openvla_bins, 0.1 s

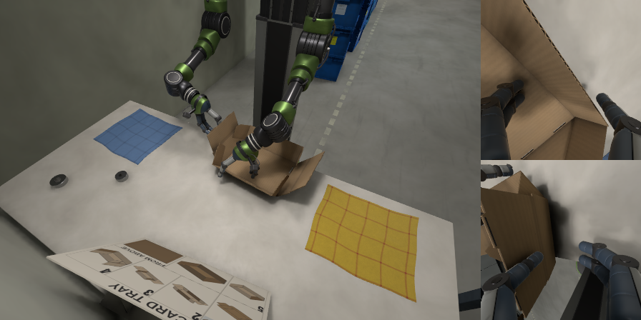R -105 -125 909, 45 77 44, -70 0 71, 54, tips 0 -36 145, 12 35 146, -12 35 146. L -12 51 824, -27 69 68, -93 0 -37, 111, tips 0 64 145, 12 -63 146, -12 -63 146. Base. Camera 693, -2 -66 -76

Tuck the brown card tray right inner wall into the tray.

128 128 128 128 128 128 110 128 128 128 128 128 128 128 128 128 128 127 129 128 132 133 224 128 128 128 128 128 128 128 128 128 128 128 128
